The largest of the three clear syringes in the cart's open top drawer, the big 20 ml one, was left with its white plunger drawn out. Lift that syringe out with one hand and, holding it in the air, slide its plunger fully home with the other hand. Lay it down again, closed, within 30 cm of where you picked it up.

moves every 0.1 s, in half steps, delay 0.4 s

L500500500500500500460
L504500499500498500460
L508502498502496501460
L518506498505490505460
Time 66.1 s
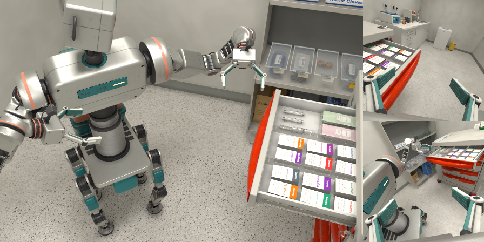C544 R416718474572545552555508417144e317755444 L557734542490538408401500511144e531775643

L530510495510482508460
L541512492513474511460
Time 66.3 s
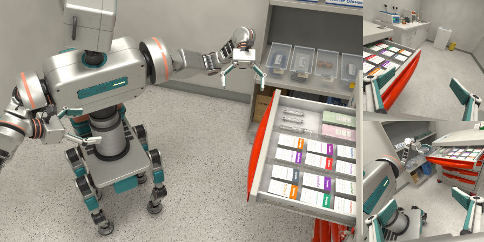C544 R416718474572545552555508417144e317755444 L557734542490538408401500511129e531775643

L553514492515468513460
L559518490518464514480
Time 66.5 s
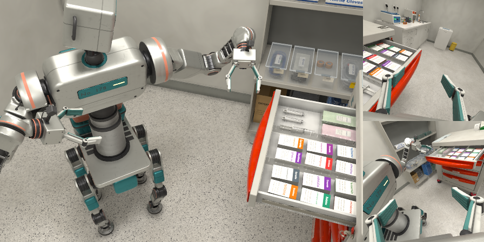C544 R416718474572545552555508417144e317755444 L558735541492540409400499508089e531774644

L562520492520462516500
L561520490520460516500
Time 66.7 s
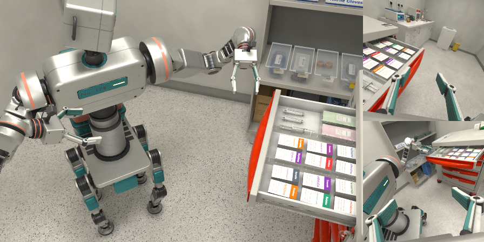C544 R416718474572545552555508417144e317755444 L562736541497543410400495501050e532773644

L561520490520460516500
L561520490518460514500
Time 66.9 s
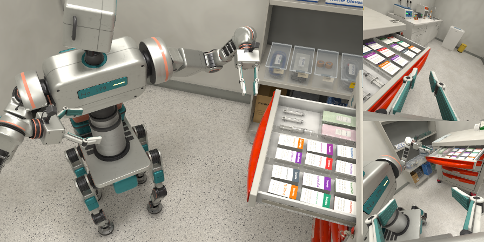C544 R416718474572545552555508417144e317755444 L567737540504547412401491491030e534770644

L562520492518462514500
L562522492520462514500
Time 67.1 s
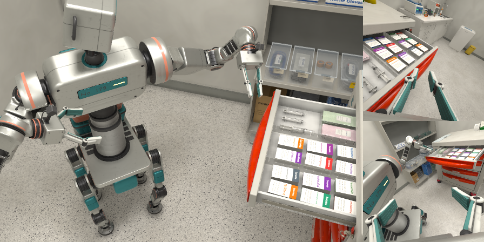C544 R416718474572545552555508417144e317755444 L572739539511553416403487479031e536766644

L562520492520462516500
L561522490520462516500
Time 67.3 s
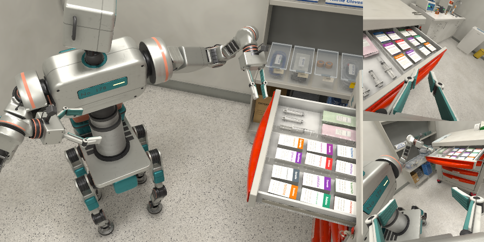C544 R416718474572545552555508417144e317755444 L578741538518558421407484467031e538762644

L559522490518460516500
L559524490520460514500
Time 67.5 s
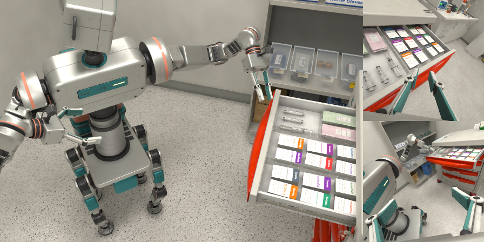C544 R416718474572545552555508417144e317755444 L583743538524564427412482456031e541757643

L557526491520462514500
L557526491520462514500
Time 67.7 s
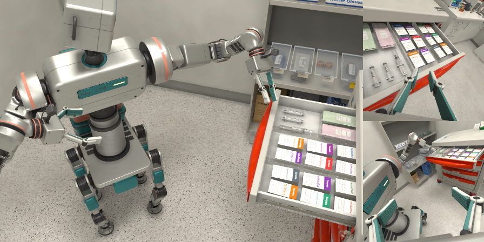C544 R416718474572545552555508417144e317755444 L588744537529569434419481445031e544752641

L555528491518462516500
L555530491518462516500
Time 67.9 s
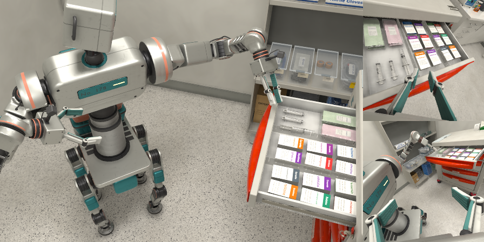C544 R416718474572545552555508417144e317755444 L593747536533574441427480434031e547746639

L553532492520462514500
L547534491519464512500
